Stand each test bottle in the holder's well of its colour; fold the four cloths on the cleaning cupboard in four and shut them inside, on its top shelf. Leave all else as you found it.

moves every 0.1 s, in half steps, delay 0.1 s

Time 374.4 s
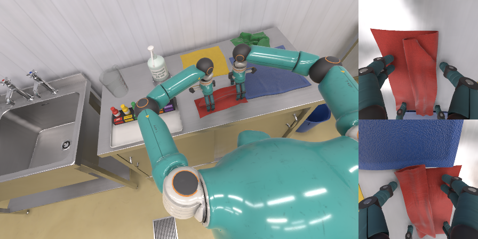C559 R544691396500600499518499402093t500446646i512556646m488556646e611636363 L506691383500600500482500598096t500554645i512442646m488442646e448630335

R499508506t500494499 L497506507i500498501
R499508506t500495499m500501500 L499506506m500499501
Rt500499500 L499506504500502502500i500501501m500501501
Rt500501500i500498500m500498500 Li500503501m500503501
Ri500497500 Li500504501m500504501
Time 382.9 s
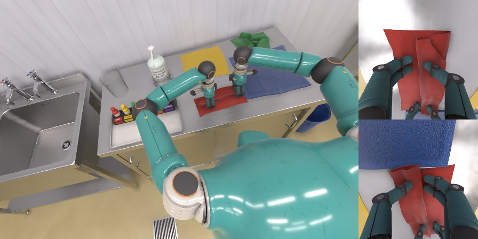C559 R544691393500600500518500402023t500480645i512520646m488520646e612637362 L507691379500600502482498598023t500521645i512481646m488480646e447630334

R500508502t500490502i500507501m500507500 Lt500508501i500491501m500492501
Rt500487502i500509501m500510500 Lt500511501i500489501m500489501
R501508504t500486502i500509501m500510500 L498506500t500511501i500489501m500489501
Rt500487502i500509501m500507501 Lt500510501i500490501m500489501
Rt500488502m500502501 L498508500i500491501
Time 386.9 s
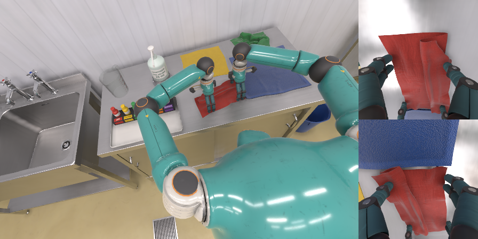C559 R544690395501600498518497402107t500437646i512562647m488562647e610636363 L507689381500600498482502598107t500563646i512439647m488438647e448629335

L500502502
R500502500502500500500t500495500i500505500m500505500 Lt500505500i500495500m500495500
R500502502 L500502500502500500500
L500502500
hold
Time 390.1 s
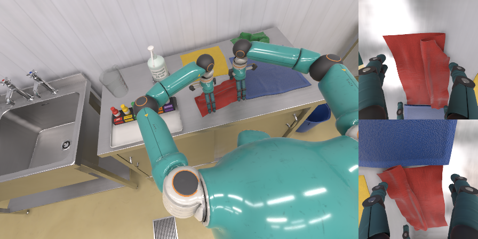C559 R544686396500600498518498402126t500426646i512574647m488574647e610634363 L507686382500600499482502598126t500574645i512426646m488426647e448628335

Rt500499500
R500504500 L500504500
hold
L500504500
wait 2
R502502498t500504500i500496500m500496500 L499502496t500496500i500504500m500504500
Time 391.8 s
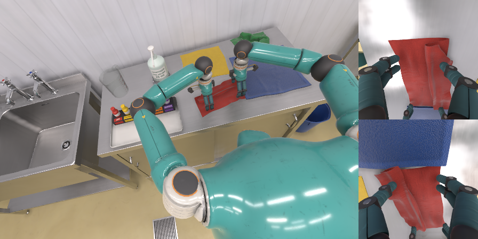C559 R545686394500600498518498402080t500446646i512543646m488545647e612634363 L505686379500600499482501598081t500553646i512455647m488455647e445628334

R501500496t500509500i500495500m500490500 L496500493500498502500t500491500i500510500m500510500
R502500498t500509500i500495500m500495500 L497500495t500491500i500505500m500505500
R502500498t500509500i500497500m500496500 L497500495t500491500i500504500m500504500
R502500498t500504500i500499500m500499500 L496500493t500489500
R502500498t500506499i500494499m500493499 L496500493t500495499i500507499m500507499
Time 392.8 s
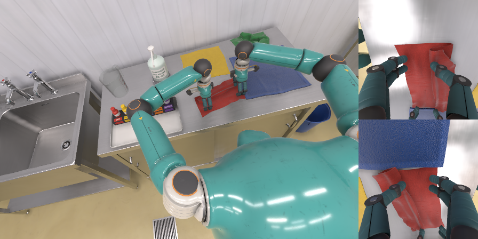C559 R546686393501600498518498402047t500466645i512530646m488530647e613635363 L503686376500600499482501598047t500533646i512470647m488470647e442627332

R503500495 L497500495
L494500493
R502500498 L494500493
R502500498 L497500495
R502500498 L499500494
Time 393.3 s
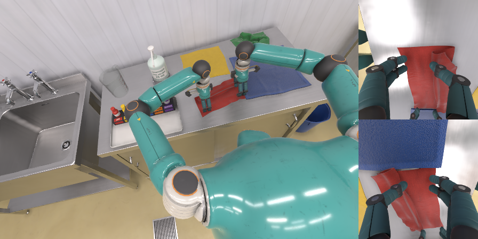C559 R546686392501600498518498402045t500469645i512531646m488530647e614635362 L502686374500600499482501598046t500532646i512469647m488469647e440627331

R502498498 L496500493
R502498498 L496500493
hold
hold
hold
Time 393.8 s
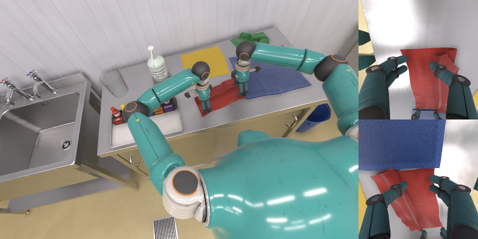C559 R547686392501600498518498402045t500469645i512531646m488531647e614635362 L501686372500600499481501598046t500532646i512469647m488469647e439627330

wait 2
L500498500
hold
L500498502
hold
L500500500
Rm500499500 Lt500499500m500501500
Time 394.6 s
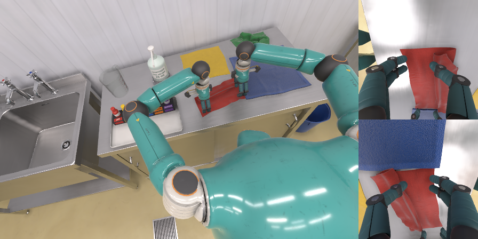C559 R547686392501600498518498402045t500469645i512531646m488531647e614635362 L501685373500600499482501598046t500532646i512469647m488469647e439627331

R502508500t500504500i500497500m500497500 L498508500t500495499i500503500m500503500
R502516498500500502500t500500501i500500501m500499500 L498518500498500498500t500499500i500501500m500501500
R502520498t500503500i500497500m500497500 L498522500t500499500
R502516498t500499500i500499500m500501500 L498520502t500501500
R502510498i500499500
Ri500501500 L498504500
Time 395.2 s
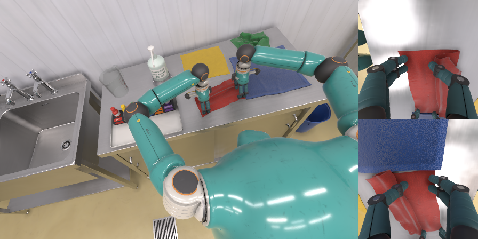C559 R547689391500600498518499402041t500471646i512529647m488528647e615637362 L501689373500600498481502598043t500530646i512471647m488471647e439629330

hold
hold
R500502500
R500504500 L500502500
R498506500 L500506500
R498506500 L500508500
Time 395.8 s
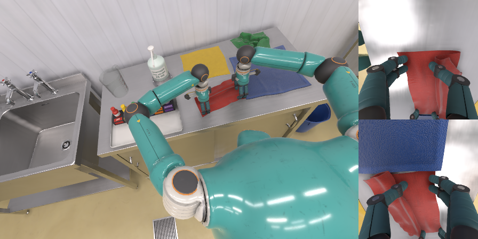C559 R547690391500600498518499402043t500469646i512530647m488530647e615637362 L500690373500600498482502598043t500531645i512471647m488471647e439629330

R500506500 L500506500
R502508500 L502506500
hold
L500506500
Rt500502500i500498500m500498500 Lt500497500i500502500m500502500
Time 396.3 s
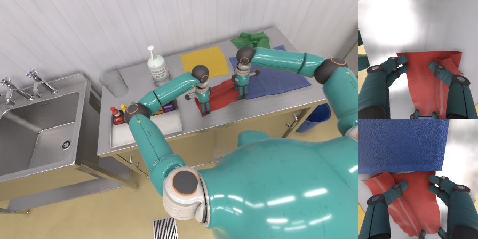C559 R547691391500600498518498402043t500469645i512529646m488529646e615637361 L500691373500600498482502598043t500531645i512471646m488471646e439630330

Rt500506499i500496500m500496500 Lt500494499i500504499m500504499
Rt500512497i500492498m500491498 Lt500488497i500509498m500509498
R500506502t500516495i500488497m500488497 Lt500484495i500512497m500512497
R500504502t500515495i500488497m500488497 Lt500485496i500512498m500512498
Rt500509498i500492499m500492499 Li500509499m500509499
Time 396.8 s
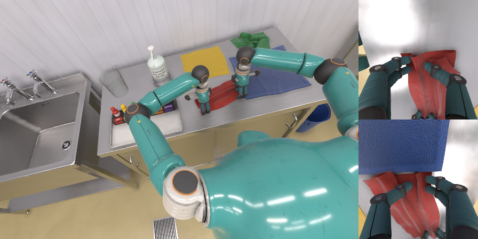C559 R547691391500600498518498402021t500482642i512520644m488520644e615638362 L501691373500600498482502598020t500517642i512480644m488480644e439630330

R500502500t500502501i500497501m500497501 L500502500t500498501i500504501m500504501
R500502500t500487505i500509504m500510504 Lt500502502
R500500500i500512504m500513504 L500500500t500503503i500499502m500499502
Rt500489503i500513504m500514504 Li500500501m500500501
Rt500493501i500510502m500511502 Lt500500501
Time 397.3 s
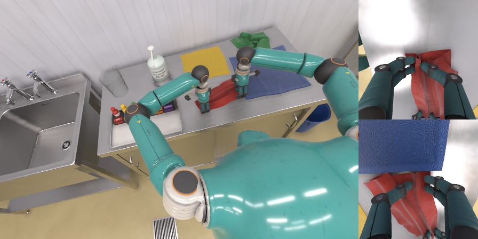C559 R547691391499600499518499402027t500478645i512522646m488522646e615638362 L500691373500600498482502598011t500514643i512486644m488486645e439630330

Rt500496501i500508502m500508502 Lt500499500i500501500m500501500
Rt500499500 Lt500499500
hold
Lt500500501i500500501m500500501
Rt500503500i500499500m500498500
Rt500504500i500495499m500494499 L500504500t500492497i500506498m500506498
Rt500504500i500494499m500493499 Lt500483492i500514495m500514495
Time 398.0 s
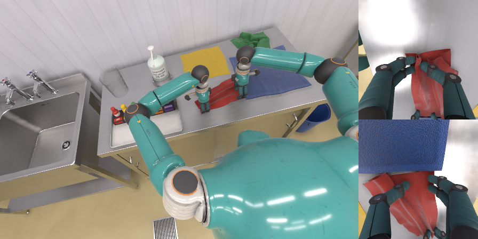C559 R547690391500600498518498402036t500474645i512527647m488528647e615637362 L500691373500600498482502598009t500513644i512487645m488487645e439630330

R500506500t500504501 Lt500480489i500517493m500516493
Rt500504500i500496500m500495500 L500504502t500484492m500513495
Rt500504500i500496500m500495500 Li500514495m500512495
Rt500505500i500496500m500495500 L500504500
Ri500496500m500495500 L500506500t500485492i500514494
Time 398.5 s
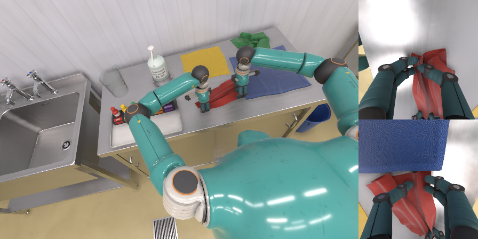C559 R547691391499600499518499402022t500481645i512520646m488520646e615637362 L501691373500600498482502598000t500505641i512492644m488494643e439630330

Rt500504500i500496500m500495500 Li500514494m500513495
R502508502t500504500i500496500m500496500
Rt500504500i500496500m500496500 Lt500484492m500513494
Rt500504501i500497501m500496501
Rt500503501i500497501m500496501 Lt500483491i500515494
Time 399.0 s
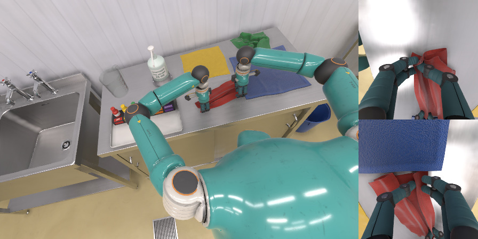C559 R547691391499600499518499402009t500488645i512514646m488513646e615638362 L501691373500600498482502598000t500506641i512493644m488494644e439630330

Rt500504501i500496501m500496501 Lm500513494
R500508500t500504500i500496500m500495500 Li500515493m500514493
Rt500505500i500495500m500495500 L500506502
Rt500505500i500495500m500495500
R502506502t500499500i500495500m500494500
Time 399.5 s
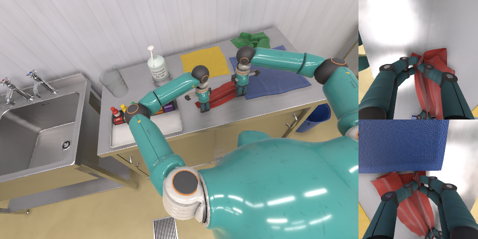C559 R547691391499600499518499402000t500493645i512509647m488507647e615637362 L501691373500600498482502598000t500506642i512492644m488494644e440630330

Rt500500499i500494499m500499499 L500504500
Rt500500499i500493499m500499499
R500506502i500494499
Rt500505498i500496498m500495498 L500506500
Rt500515493i500490495m500487495
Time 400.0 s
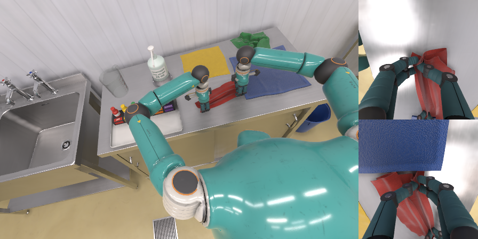C559 R547690391500600499518499402000t500491646i512505647m488506647e615637362 L501691373500600498482502598000t500506642i512492644m488494644e439630330

Rt500524486i500483490m500481490
R502506500t500526484i500480489m500479489
R502508500
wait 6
L498508500
hold
L500506500
R500508500
hold
hold
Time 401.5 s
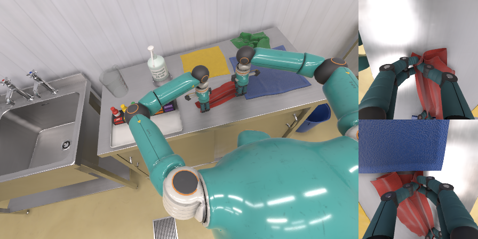C559 R547691391499600499518499402000t500493645i512505646m488504646e615637362 L501691373500600498482502598000t500506642i512493644m488494644e439630330

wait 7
R502506502
hold
hold
R492490502504500499500 L490488508504500501500
R482474504508500500500 L479470515511500502500
R479460507511500502500 L473456518515502501500i500516493
R481458508513500501500 L477456517513502501500
R486460509513500503500 L482458518513500503500
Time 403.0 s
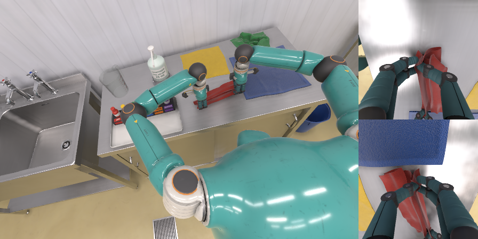C559 R544686392499600504518504402000t500493645i512505646m488504646e614635362 L497686376499600504482496598000t500505642i512492644m488494644e436627329

R490460510513500503500 L484458522515500503500t500483490
R491456514515500503500 L487458523515500503500
R491456514515500503500 L489458523515500503500
R493456514515500503500 L489456525515500503500
R493458516515500503500 L491456524513500503500
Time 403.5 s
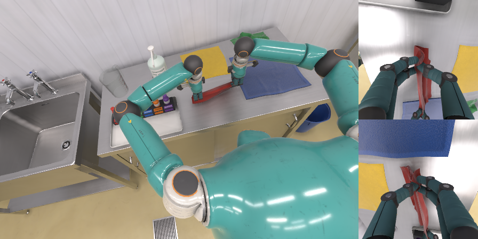C559 R541674396497598517518518403000t500493645i512505646m488504646e613629363 L493674382497598518483482597000t500505642i512493645m488494644e434620327

R494458518513500503500 L491456526513500503500
R494458518513500503500 L491458526515500503500
R492458518515500503500 L491460526515500503500
R492458518515500501500 L491460526515500503500
R492460518513500501500 L491458526513500503500
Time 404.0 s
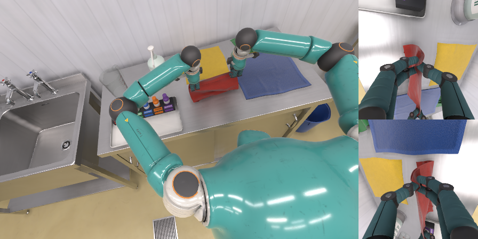C559 R539662401494595531517531407000t500493645i512505646m488504646e612623364 L491661389494595531483468593000t500505642i512493645m488494644e434615327

R493458522513500503500 L492458528513500501500
R495458524513500503500 L494460528513500501500
R495458526513500503500 L494460528513500503500
R495460526513500503500 L494458530513500503500
R495460526513500503500 L494460530515500503500
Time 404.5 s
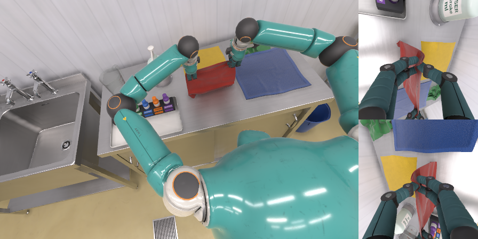C559 R537650407492590542516543411000t500493645i512505646m488504646e611617364 L489650397492590542484457589000t500505642i512493645m488494644e435610327

R496460528513500501500 L496460529515500503500
R497464525513500501500 L494462528513500501500
R498478517509500502500 L496476519506500501500
hold
hold
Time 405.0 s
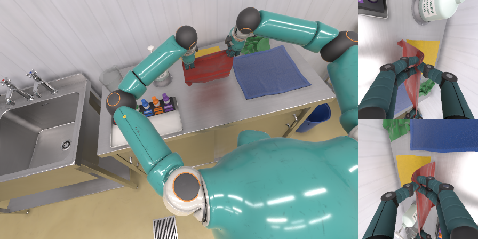C559 R536640413490585552516552416000t500493645i512505646m488504646e610613364 L487640405491585552485447584000t500505642i512493645m488494644e436606327

hold
hold
hold
hold
hold
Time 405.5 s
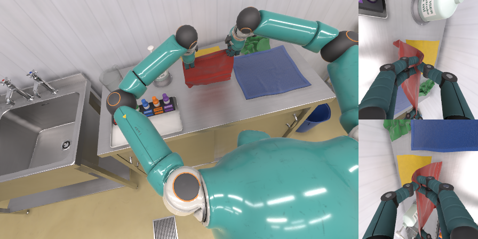C559 R536640414490585552515553416000t500493645i512505646m488504646e610613364 L487640405491585552485447584000t500505642i512493645m488494644e436606327

hold
hold
hold
hold
hold
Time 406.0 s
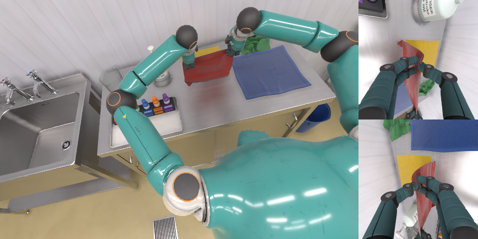C559 R536640414490585552515553416000t500493645i512505646m488504646e610613364 L487640405491585552485447584000t500505642i512493645m488494644e436606327

hold
hold
hold
hold
hold
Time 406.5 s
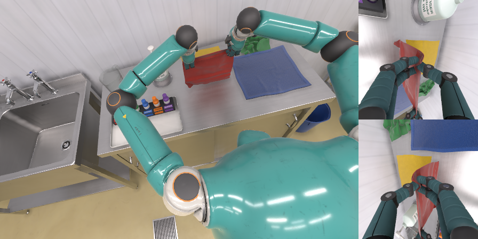C559 R536640414490585552515553416000t500493645i512505646m488504646e610613364 L487640405491585552485447584000t500505642i512493645m488494644e436606327

hold
hold
hold
hold
hold
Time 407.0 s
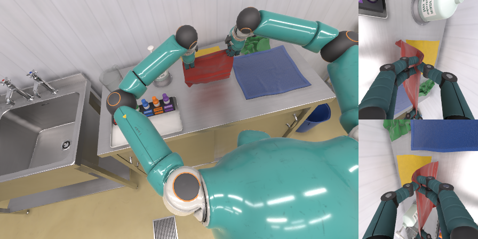C559 R536640414490585552515553416000t500493645i512505646m488504646e610613364 L487640405491585552485447584000t500505642i512493645m488494644e436606327

hold
hold
hold
hold
hold
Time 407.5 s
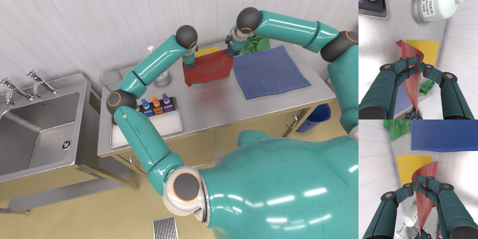C559 R536640414490585552515553416000t500493645i512505646m488504646e610613364 L487640405491585552485447584000t500505642i512493645m488494644e436606327

R495502524 L495502524
R491504545 L491504545
R493510541498502498500 L493512541
R496514519498500498500 L496518519498498500500
R499526496494500499500 L501528496494498499500
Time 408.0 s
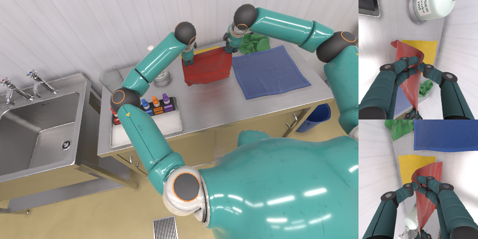C559 R535641420491586551515552416000t500493645i512505646m488504646e607613364 L486641411491585552485448584000t500505642i512493645m488494644e439607329

R504538481491500498500 L504538483489500498500
R505542476489500498500 L505540478489502498500
R505538478489500498500 L505536476489500498500
R505534476489500498500 L505536474489500498500
R505534474489500498500 L505534474491500498500
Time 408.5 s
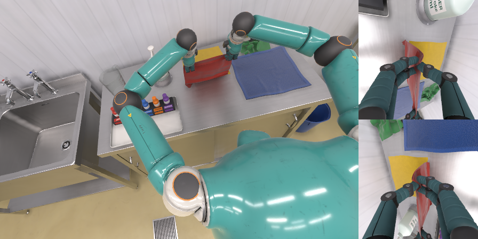C559 R535650416492589544516545412000t500493645i512505646m488504646e607617364 L487651407492589544484455588000t500505642i512493645m488494644e439611330

R506534472489500498500 L504534472491500498500
R506532470491500498500 L506532470489500498500
R506532470491500498500 L506532470489500498500
R506530470489500498500 L508532470489500498500
R507530468489500498500 L505530468489500498500
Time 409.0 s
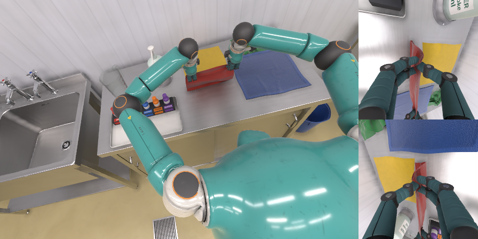C559 R537659408494593536517537408000t500493645i512505646m488504646e610622364 L488660400493593536483463591000t500505642i512493645m488494644e437615329

R507530468489500498500 L505528468489500498500
R507530468489500496500 L507530468489500496500
R507530468489500498500 L507532468491500498500
R505530466491500498500 L505530468491500498500
R507530466491500498500 L507530466489500498500e493506495
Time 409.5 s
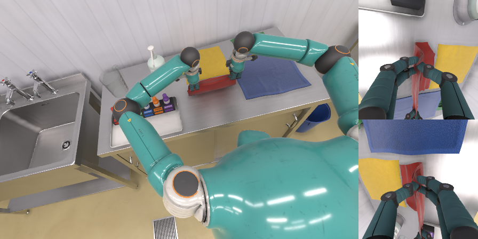C559 R539668399495596527517527405000t500493645i512505646m488504646e612626364 L490668391495596527483472594000t500505642i512493645m488494644e435619327

R505530466489500498500 L507530468489500498500
R506530470489500498500 L508530470489500498500
R506530470487500497500 L505530468489500496500
R506530470487500497500 L505530468487500497500
R505530468487500499500 L506530470487500499500
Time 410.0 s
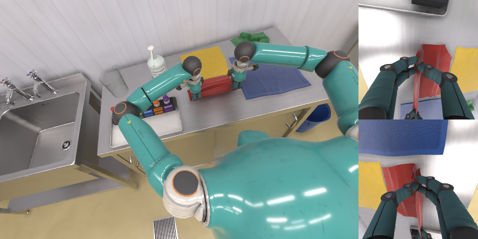C559 R540676390497598517517518403000t500493645i512505646m488504646e613631363 L492676381497598518482482597000t500505642i512493645m488494644e433622326

R507532468487500499500 L508530470487500499500
R507530468487500497500 L507530468487500497500
R507528468487500497500 L507530468487500497500
R505528468489500498500 L505528468487500497500
R507528468489500498500e507510496 L507526466489500498500
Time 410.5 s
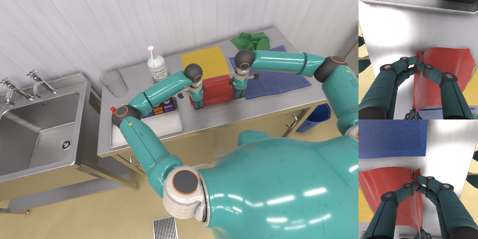C559 R542684381499600506518506402000t500493645i512505646m488504646e614636362 L493684372499600506482494598000t500505642i512493645m488494644e432626326

R506526464489500498500 L507526466491500498500
R507522466491500498500 L507524466493500497500
R504514479 L504514479496500499500
hold
R500500500
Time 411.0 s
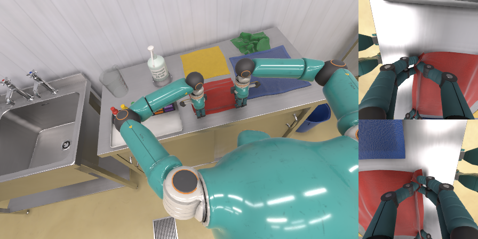C559 R543690373501600498518498402000t500493645i512505646m488504646e616640361 L495690364500600499482501598000t500505642i512493645m488494644e431630324

hold
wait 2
R500502502498500500500 L500504500496500499500
R500504502496500501500 L500504500494500499500
R500506500
Rt500524486i500482490m500481490 Lt500486493i500513494m500512495
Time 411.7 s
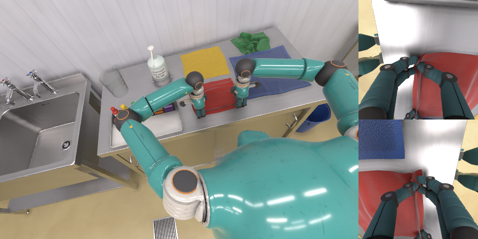C559 R543690373500600497518497402000t500493645i512505646m488504646e616640361 L495690364501600496482504598000t500505642i512493645m488494644e432630325

R502500498502500500500t500516492i500489494m500488494 L500504498t500490496i500510496m500508497
R501498496t500502498i500500499m500501499 L501504496502500502500t500492497i500508497m500507498
R501498494t500493500i500508500m500509500 L501502494t500497499i500504498m500503499
R501498494502500500500 L499500494t500506502i500497500m500495501
R501498496t500489501i500511501m500512500 L499500494t500511503i500493501m500491501
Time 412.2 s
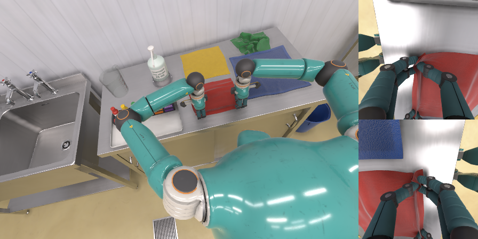C559 R543690372500600497518497402000t500492644i512507646m488506646e616640361 L495690363500600497482503598000t500506642i512492645m488493645e432630325

R501500496t500494501i500507501m500507501 L501502494502500500500t500513503i500492501m500490501
R501500494500500502500t500495500i500506500m500506500 L501500496t500511502i500492501m500491501
R501500494t500495500i500505500m500505500 L501500496i500494501
R501500494 L501500496t500504500i500495500m500496500
R501500494t500495500i500505500m500505500 L501500494t500505500i500494500m500495500
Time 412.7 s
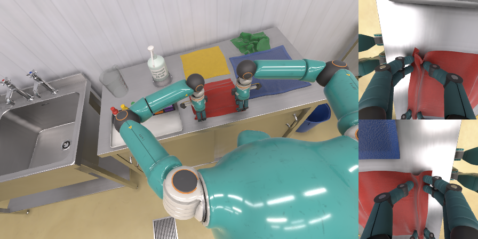C559 R544690370500600498518498402019t500481645i512518646m488518646e617640361 L495690362500600498482502598020t500520646i512483647m488482647e431630324

R501500494t500496500 L501500494t500504500
R501500496502500500500t500495500i500505500m500505500 L503500493t500505500i500495500m500495500
R503500495 Lm500496500
R503500493t500495500i500505500m500505500 L501500496t500505500i500495500m500495500
R501500494 L501500494m500496500
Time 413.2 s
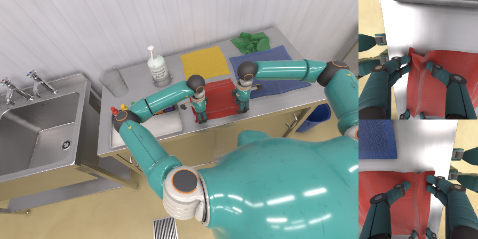C559 R544690369500600499518499402033t500474645i512524647m488524646e618640360 L496690360500600498482502598033t500526646i512476647m488476647e430630324

R501500494t500495500i500505500m500505500 L501500494t500505500i500495500m500495500
R501502494m500504500 L501500494m500496500
R501502496 L501500496
hold
hold
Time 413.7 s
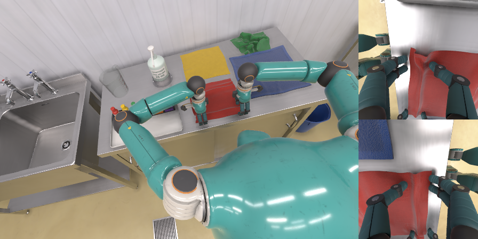C559 R544690367500600499518499402044t500469645i512530647m488530646e618640360 L496690359500600498482502598044t500531646i512470647m488470647e430630323

R500502500 L500502500
R500504500 L500504500
hold
hold
R500480500 L500480498502502502500
R500462502 L500462500504502501500
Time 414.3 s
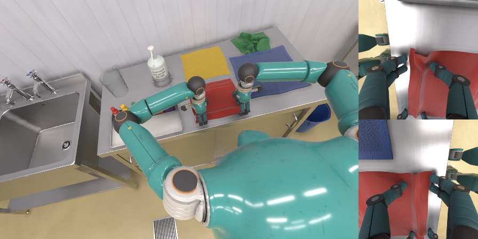C559 R544691367500600499518499402045t500469645i512530647m488530646e618641360 L496691359500600498482502598045t500532645i512470647m488470647e430630323

R500462508502500500500 L498462509
R498476519 L496476517
R496484536 L491484535
R494486548 L490486547
R496490554 L489490552
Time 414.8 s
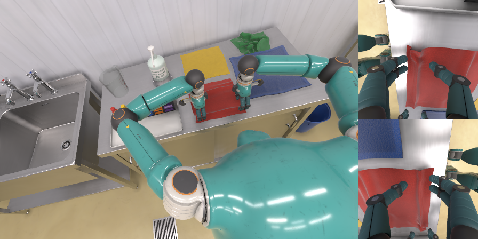C559 R544683371500600500518500402045t500469645i512530647m488530646e617636361 L495683362500600500482500598045t500532645i512470647m488470647e430626324

R495496552 L486494550
R494500548500500500500 L486500548
R493506544 L487504544
R495512544500500500500 L489510543500500500500
R496514540498500500500 L491514541
